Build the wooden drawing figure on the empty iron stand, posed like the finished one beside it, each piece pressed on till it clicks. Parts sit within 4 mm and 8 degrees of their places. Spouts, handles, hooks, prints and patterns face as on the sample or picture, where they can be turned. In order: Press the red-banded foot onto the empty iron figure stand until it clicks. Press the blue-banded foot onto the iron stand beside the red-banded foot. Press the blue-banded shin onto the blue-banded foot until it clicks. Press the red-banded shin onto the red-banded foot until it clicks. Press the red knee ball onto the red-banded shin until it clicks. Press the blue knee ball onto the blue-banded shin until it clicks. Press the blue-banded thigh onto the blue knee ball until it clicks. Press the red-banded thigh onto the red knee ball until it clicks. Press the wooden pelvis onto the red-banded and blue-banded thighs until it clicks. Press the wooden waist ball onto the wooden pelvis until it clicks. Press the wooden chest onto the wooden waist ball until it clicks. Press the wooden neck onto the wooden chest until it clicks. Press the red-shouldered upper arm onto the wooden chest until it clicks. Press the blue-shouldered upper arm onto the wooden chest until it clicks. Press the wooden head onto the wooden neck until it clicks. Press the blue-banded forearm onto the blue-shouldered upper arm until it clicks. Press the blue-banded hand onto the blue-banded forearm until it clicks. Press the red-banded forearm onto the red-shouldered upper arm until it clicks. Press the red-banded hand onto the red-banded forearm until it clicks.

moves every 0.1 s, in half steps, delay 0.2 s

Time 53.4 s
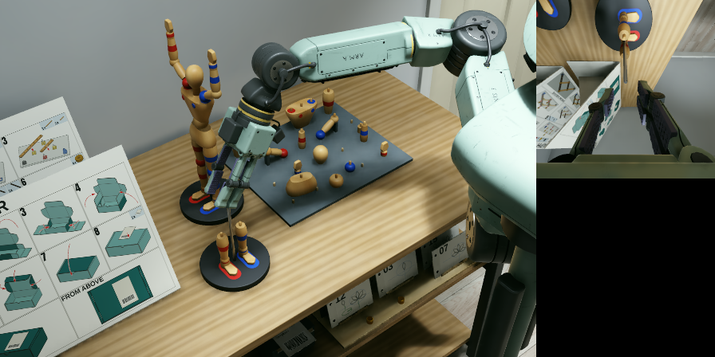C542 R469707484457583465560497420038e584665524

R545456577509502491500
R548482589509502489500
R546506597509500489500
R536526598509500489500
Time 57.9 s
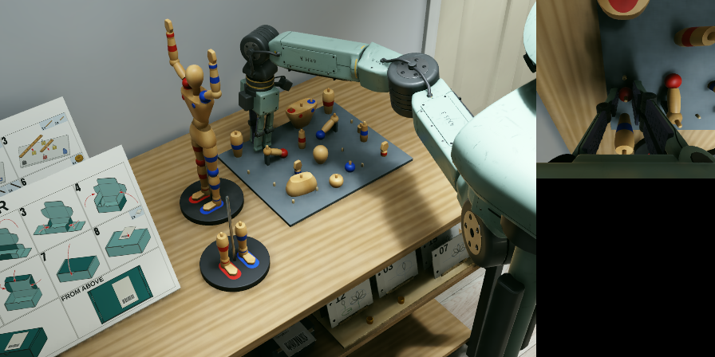C542 R482756576492600494558500418021e560689527

R500434468496496500500
R503422454494494500500
R504414442492492500500
R506414436492492500500
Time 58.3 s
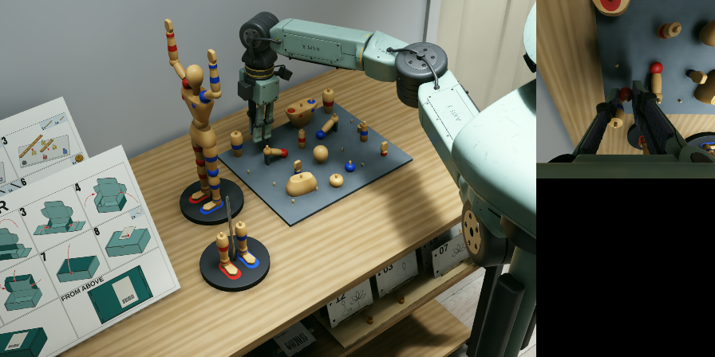C542 R482742569492599492560498420021e564681527

R506414434490492501500
R508416429490492501500
R511420425492494500500
R515426421492496502500
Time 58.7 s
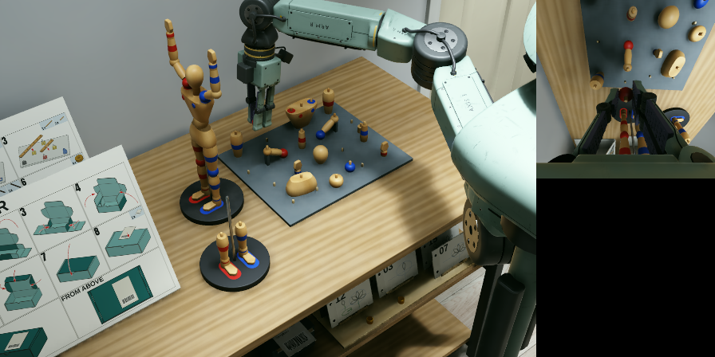C542 R483724555492599486565495424021e570671525

R517432417492496504500
R518442409494498506500
R520456403495500508500e554484495
R514472397495502508500e544508503
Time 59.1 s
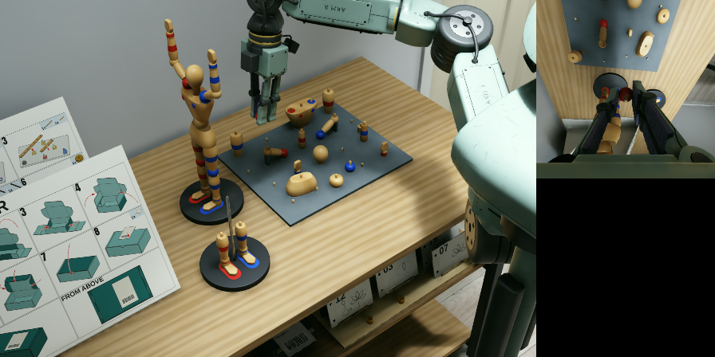C542 R487709536489598482567494426021e580662523

R502486396496502506500e528512504
R485492393496502506500e506504502
R471494394494502504500
R458494398494500502500
